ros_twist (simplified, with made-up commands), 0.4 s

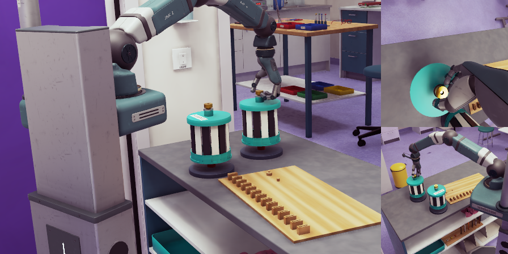R 712 24 216, -9 60 -80, 12 -79 -60, 25, tips 15 23 125, 23 65 102, 4 60 108. Base. Camera -898 -1120 628, 71 65 -25, 66 -75 -6

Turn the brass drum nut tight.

twist: {linear: {x: -0.002, y: 0.002, z: 0.002}, angular: {x: 0.00, y: 0.00, z: 0.00}}
gripper: {position: 0.004}
thumb: {thumb_x: 0.000, thumb_y: 0.001, thumb_z: -0.002}
index: {index_x: -0.003, index_y: -0.024, index_z: 0.005}
middle: {middle_x: 0.000, middle_y: -0.013, middle_z: 0.005}
cmd_vel: {linear: {x: 0.000, y: 0.000}, angular: {z: 0.000}}
